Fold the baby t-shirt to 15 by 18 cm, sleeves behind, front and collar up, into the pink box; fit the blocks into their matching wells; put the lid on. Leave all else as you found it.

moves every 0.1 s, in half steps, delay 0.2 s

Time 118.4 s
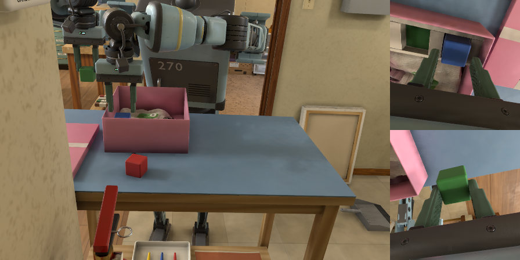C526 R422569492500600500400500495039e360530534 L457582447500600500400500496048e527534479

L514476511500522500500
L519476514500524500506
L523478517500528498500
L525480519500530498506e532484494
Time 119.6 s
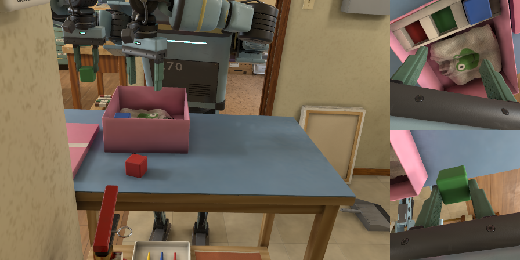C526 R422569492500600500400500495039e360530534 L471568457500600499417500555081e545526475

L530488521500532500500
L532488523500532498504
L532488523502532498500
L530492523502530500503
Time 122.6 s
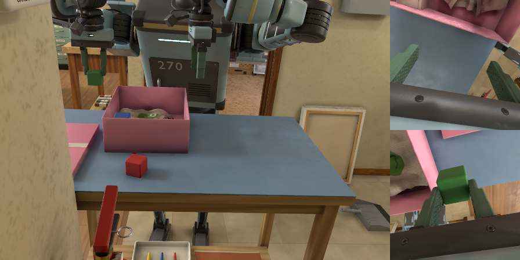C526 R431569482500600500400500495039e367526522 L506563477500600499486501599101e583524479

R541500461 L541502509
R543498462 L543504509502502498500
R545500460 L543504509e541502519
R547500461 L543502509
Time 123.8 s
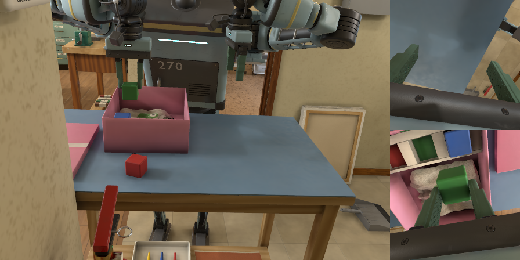C526 R462569457500600500400500495039e397522497 L534564482500600500487500599101e609529491

R528504475 L533502507
R523508478 L531502507
R518516483 L529502506
R513524486 L527502506
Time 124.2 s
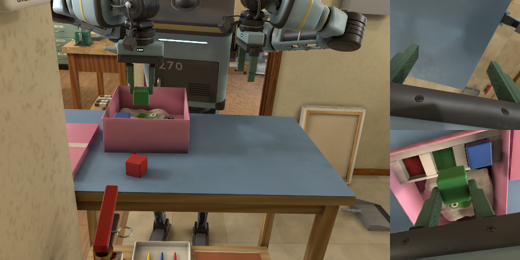C526 R469570451500600500400500494039e406523493 L542565484500600500487500599101e616531496

R511528488 L523500505
R508528491 L520500504
R505518495500498500500
hold
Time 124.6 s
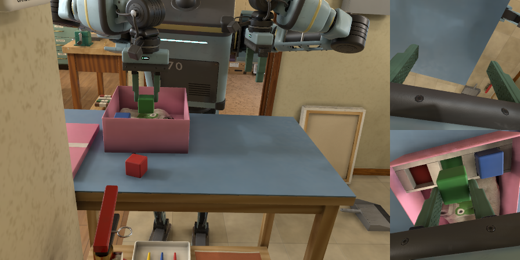C526 R473575447500600499400500495039e410526491 L549565485500600500487500599101e621533501

L500500500
hold
hold
hold
R498504500500502500500
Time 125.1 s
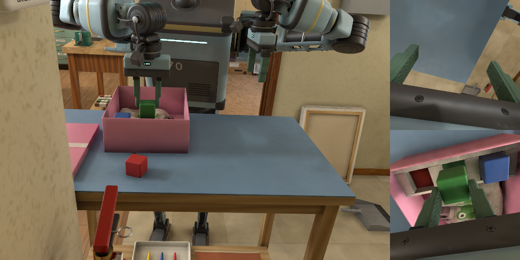C526 R473577446500600499400500494039e411527490 L550566485500600500487500599101e622534502

R498510500
R498514500502502500500
R498516502
R500518502e500500500
R500516500
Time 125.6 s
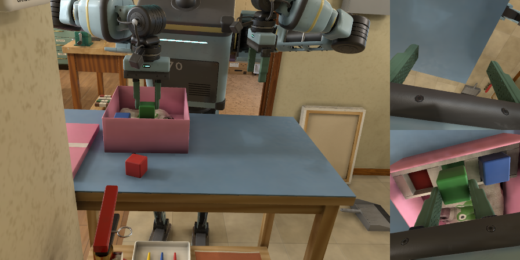C526 R473579446500600500400500495039e410528490 L550566485500600500487500599101e622534502

R500514500
R500512500
hold
hold
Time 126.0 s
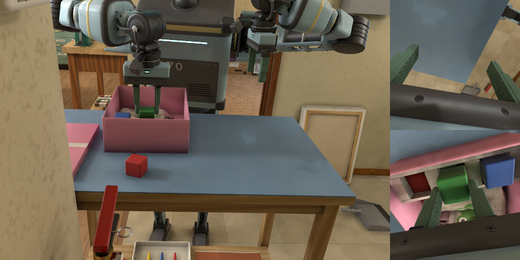C526 R473583446500600500400500495039e410529490 L550566486500600500487500599101e622534502

R500500500
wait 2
R500506500
R500512500
R500516500
R500514500
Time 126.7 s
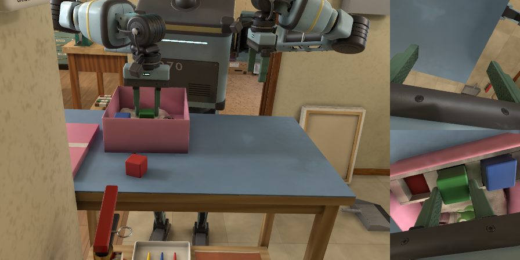C526 R473584446500600500400500495039e410529490 L550566485500600500487500599101e622534502

R500510500
hold
hold
hold
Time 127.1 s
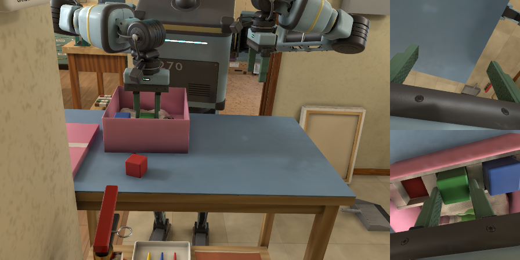C526 R473587446500600500400500495039e410531490 L550566485500600500487500599101e622534502

R500502500
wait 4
R500502500500502500510
R500498500500500500507
R500486500500500500500
R500472500
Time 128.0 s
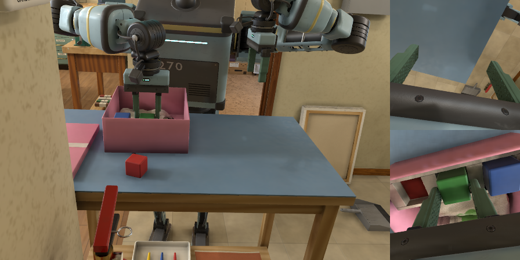C526 R473587446500600500400500496049e410531490 L550566486500600500487500599101e622534502

R500468500
R500468498500500500503
R499470494500504500500
R499474485500508500504
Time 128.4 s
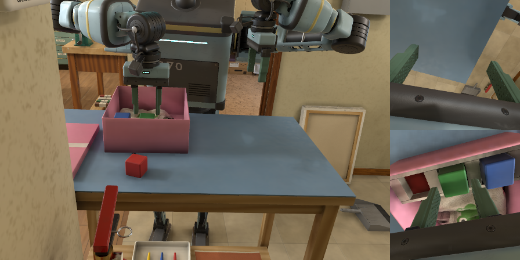C526 R473582446500600500400500496047e410529490 L550566486500600500487500599101e622534502

R498480469500510500500
R500482453500512500504
R499488445500514500500e539498492
R497496444500514500500e540498492
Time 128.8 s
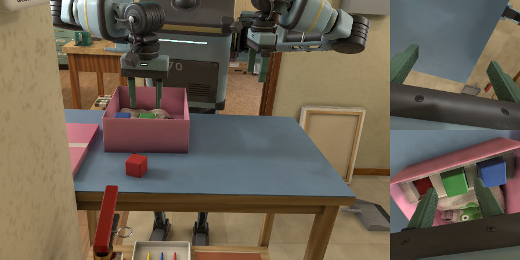C526 R472576441500600500400500502057e412527490 L550566486500600500487500599101e622534502

R497504444500514500500
R497510444498514500503
R497518446498514502500
R496522448500514502500
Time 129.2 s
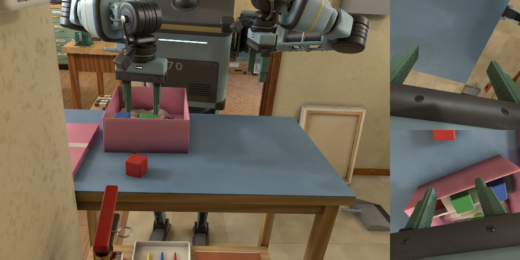C526 R472576429500600501401500513060e422528488 L550565486500600500487500599101e622534502

R498526453500514500500
R498528461498514500500
R496528471498512500500
R497528477500508500500
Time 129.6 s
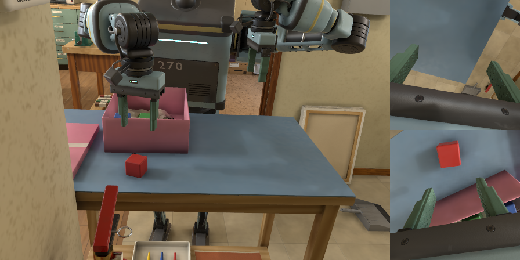C526 R471581418500600501403500523060e434533486 L550566485500600500487500599101e622534502

R500532482
R501534486498502502500
R500530490498504502500
R497526493
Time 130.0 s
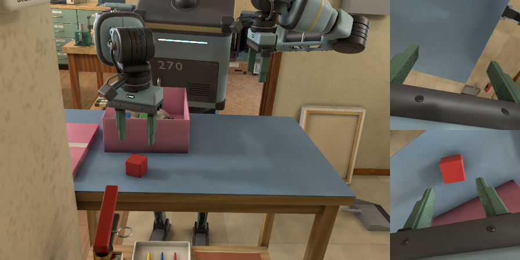C526 R471586414500600501404500528060e444538486 L550566485500600500487500599101e622534502

R501516496
hold
hold
hold
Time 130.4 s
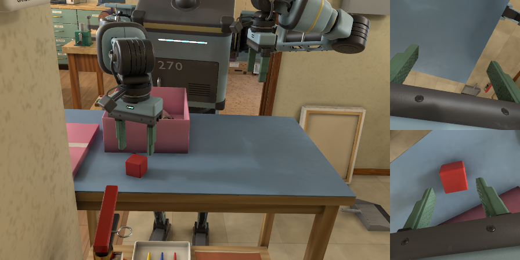C526 R470592413500600500405500530060e447542486 L550566485500600500487500599101e622534502

R498506500
R500514500500502500500
R500520500
R500522498
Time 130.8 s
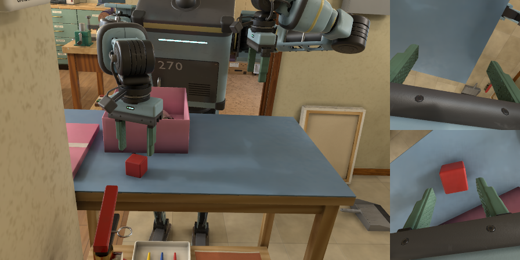C526 R470593413500600500405500530060e447542486 L550566486500600500487500599101e622534502

R498524500500502500500
R500524500
R498520498
R502516498
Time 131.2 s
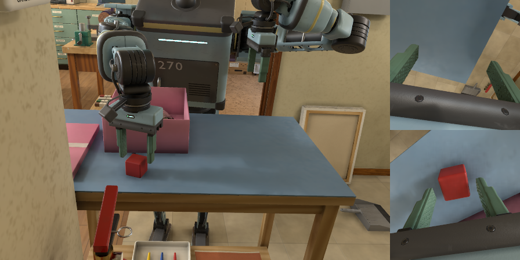C526 R470598412500600500405500531060e446545485 L550566485500600500487500599101e622534502

R500510500
hold
hold
R500498500500500500487
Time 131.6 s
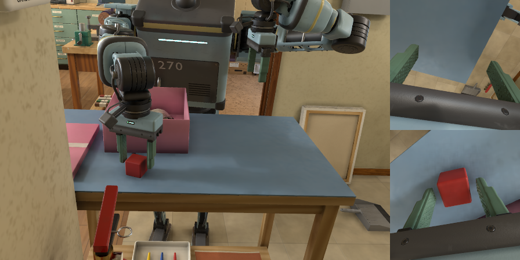C526 R470601412500600500405500531060e446547485 L550566485500600500487500599101e622534502

hold
hold
hold
R500500500500500500481
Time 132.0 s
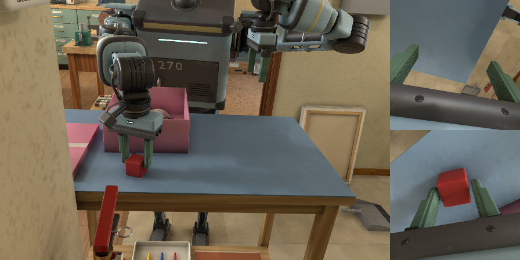C526 R470601412500600500405500531047e446546485 L550566485500600500487500599101e622534502

hold
hold
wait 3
R500490502
R502478502
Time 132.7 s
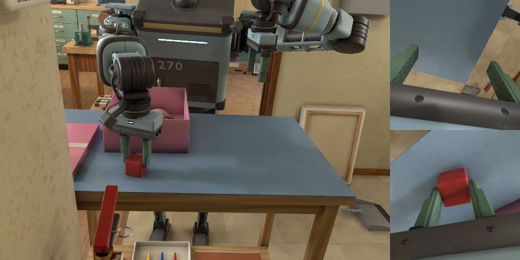C526 R470601412500600500405500531039e446546485 L550566485500600500487500599101e622534502

R501468504
R503466505500498500500
R503464507
R504462509500496500500
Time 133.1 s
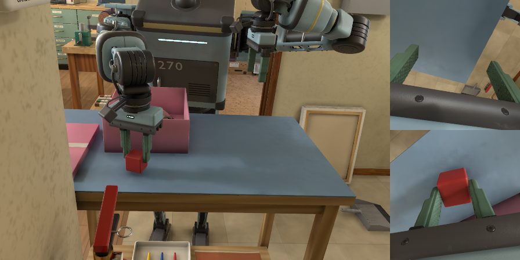C526 R470597413500600500405500531039e445544485 L550566485500600500487500599101e622534502

R504454511500494498500e484464501
R507450514502492498500e487462503
R508446518500492500500e487466503 Le500494502
R512446521500492500500
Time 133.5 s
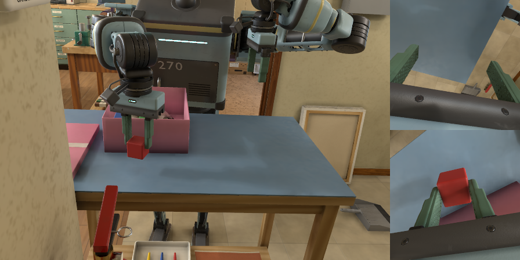C526 R471589414500600500404500529039e441538485 L550566485500600500487500599101e622534502

R515446526500492500500
R516458530502492500500
R518470530500490500500
R519484535500490500500
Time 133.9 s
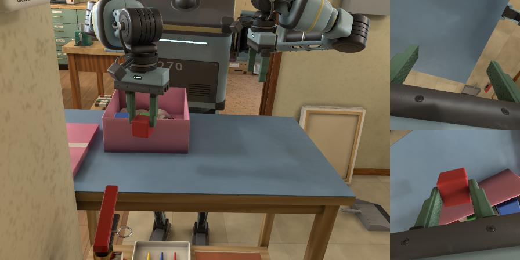C526 R474576419500600500403500522039e438531486 L550566486500600500487500599101e622533502

R522490541500488500500
R525494548500488500500
R528496553502488500500
R528496553502488498500e480482506
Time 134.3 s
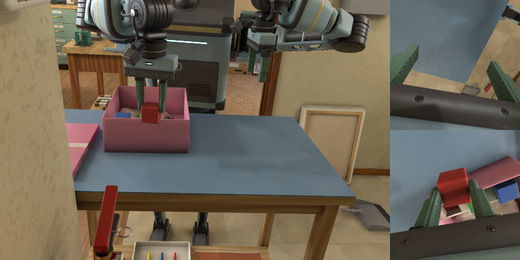C526 R479571427500600500401500514039e432527487 L550566485500600500487500599101e622533502

R527496548500488498500e485482505
R522498543500488500500
R519500537500490500500
R514502530500490500500
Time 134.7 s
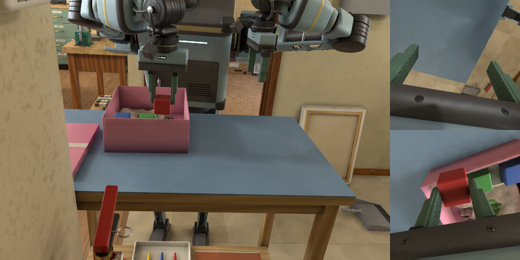C526 R485571438500600500400500505039e427524488 L550565485500600500487500599101e622533502

R512512523502492500500
R509524516
R508530512500496500500
R504528509
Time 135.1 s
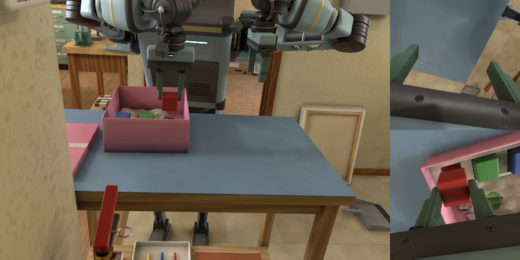C526 R488572445500600500400500498039e425524488 L550566486500600500487500599101e622533502

R501516506500498498500
hold
R500500500
hold
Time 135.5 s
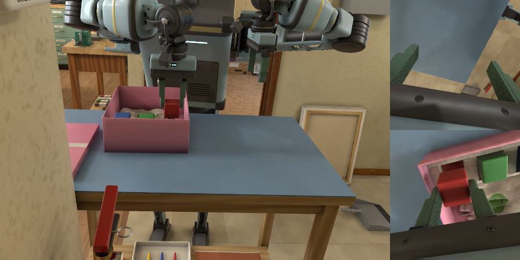C526 R489577447500600500400500496039e424527488 L550566485500600500487500599101e622533502

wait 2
R502504500
R502510500
R502514500
R502516500
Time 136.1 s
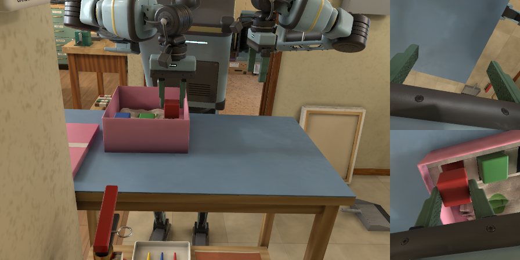C526 R489578447500600500400500496039e424527488 L550566485500600500487500599101e622533502

R502516500
R500516500
R500514500
R500510500
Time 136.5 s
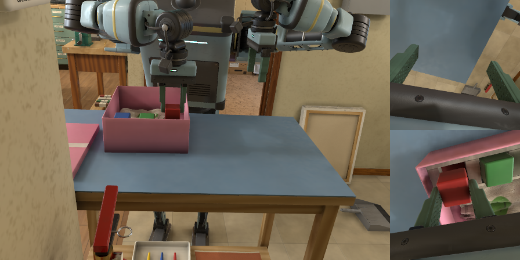C526 R490581447500600501400500496039e424529487 L550566485500600500487500599101e622533502

R500506500
hold
hold
R500502500
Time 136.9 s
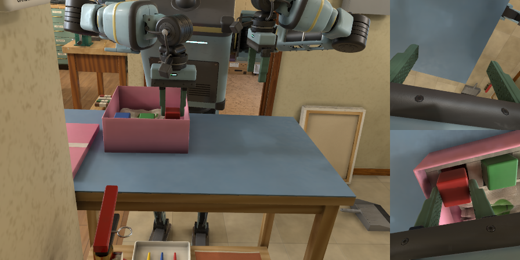C526 R490583447500600500400500496039e424530487 L550566486500600500487500599101e622533502

R500508500
R500514500
R500520500
R500526500
R500526502e498504500
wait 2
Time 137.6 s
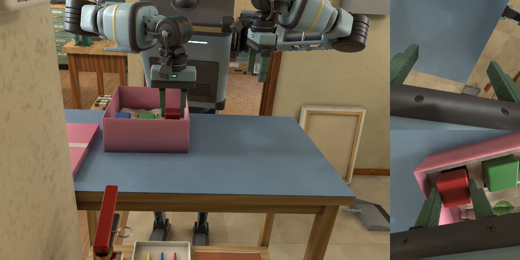C526 R490584446501600500400501496040e424531487 L550566486500600500487500599101e622533502

hold
hold
R500504502
R500498500500500502500
R500496500492500500500
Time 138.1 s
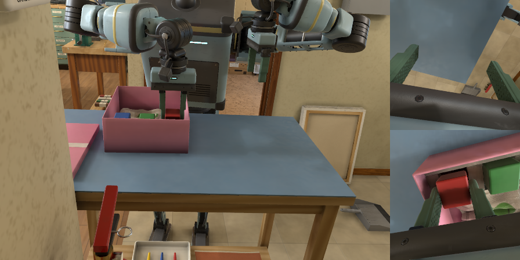C526 R490585446500600500400500496039e424530487 L550566486500600500487500599101e622533502

R500494500482500498500
R500494502478500497500 L500500500
R500496502480500500500
R500500500488500500500
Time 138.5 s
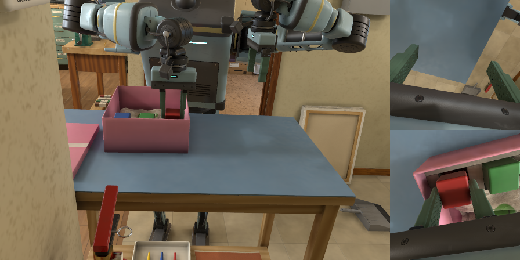C526 R490585446500600493400500496039e423529487 L550566485500600500487500599101e622533502

hold
hold
hold
R500504500
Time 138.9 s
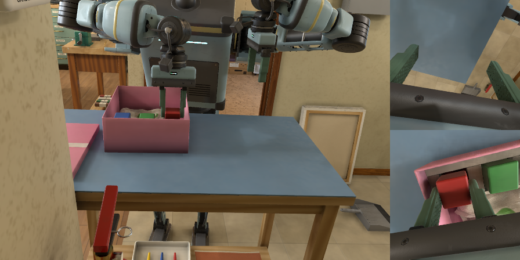C526 R490584446501599484400500496039e420527488 L550566485500600500487500599101e622533502

R500508498
hold
R500502500
hold
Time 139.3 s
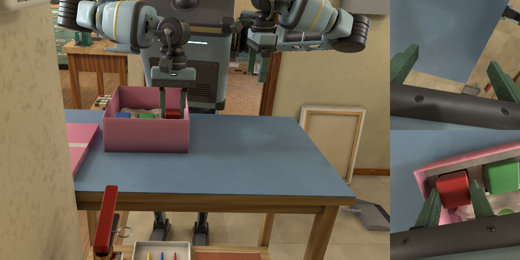C526 R490585446501599484400500496039e420528488 L550566485500600500487500599101e622533502

hold
R500504500
R500508500
R500508500
hold
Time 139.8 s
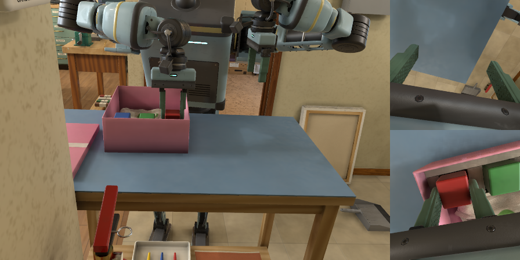C526 R490586446501599484400500496039e420528488 L550566485500600500487500599101e622533502

hold
hold
R500502500
R500504500
R500504500
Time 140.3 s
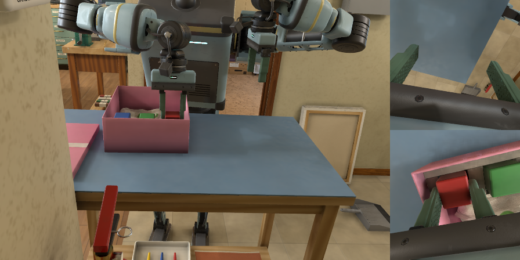C526 R490587446501599484400500496039e420529488 L550566485500600500487500599101e622533502

hold
hold
R500502500
hold
R500502500
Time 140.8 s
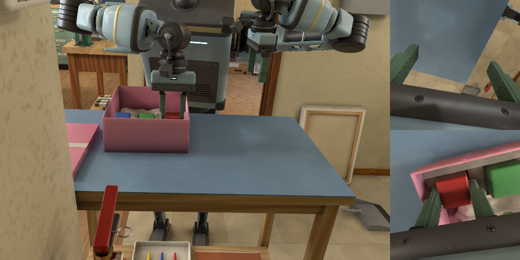C526 R490588446501599484400500496039e420529488 L550566485500600500487500599101e622533502

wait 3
R500502500
hold
R500502500
hold
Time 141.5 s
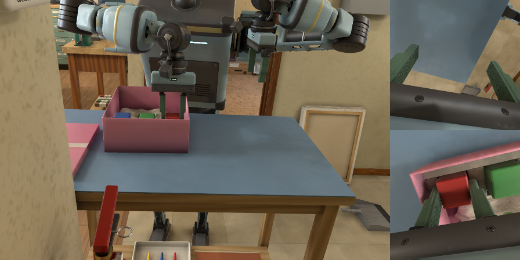C526 R490588446501599484400500496039e420529488 L550566485500600500487500599101e622533502

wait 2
R500500500
R500502500498500500510
R500502500498500500507
hold
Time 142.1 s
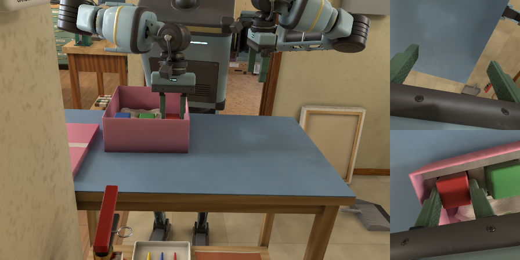C526 R490588446501599484400500496040e420529488 L550566485500600500487500599101e622533502

hold
R500498500
R500490500
R500480502
R500474502
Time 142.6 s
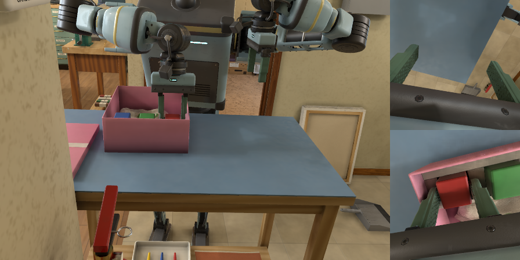C526 R490589446501599483400500496046e420530488 L550566485500600500487500599101e622533502

R500470502502500500503
R500468502e505478505
R499466504502500500508
R492462507504500501500
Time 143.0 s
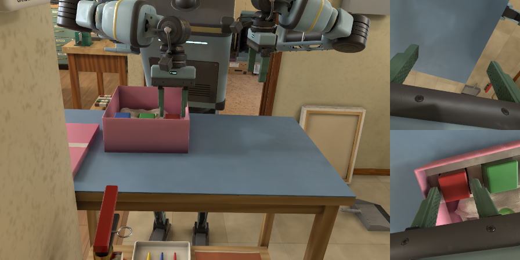C526 R490584447501599483400500496046e420527488 L550566485500600500487500599101e622533502

R484462509508500502510
R476462509510500500500
R470464508510500500509
R467468510510500502500
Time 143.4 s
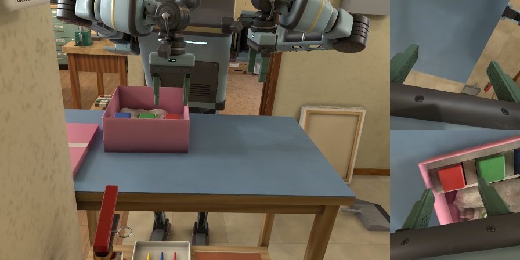C526 R488575448501599487400500496067e419523490 L550566485500600500487500599101e622533502

R467474511508500502507
R467478510506500501500
R465482509506500499507
R463484509e471488512
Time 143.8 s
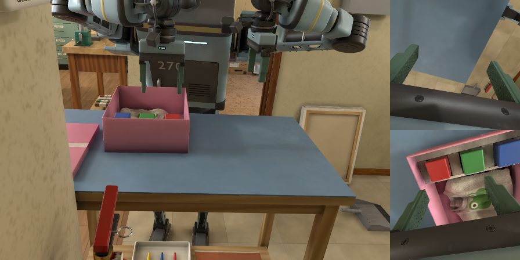C526 R481568450500600494400500496083e415521491 L550566485500600500487500599101e622533502

R463486509504500501506
R465488509504500501500
R468494508504500501504
R470494506504500501500
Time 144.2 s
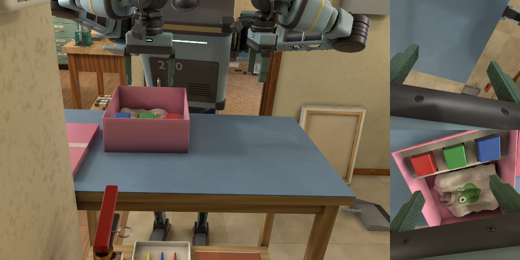C526 R473564452500600497400500496096e408519494 L550565485500600500487500599101e622533502

R476496505504500501500
R487498503
hold
hold
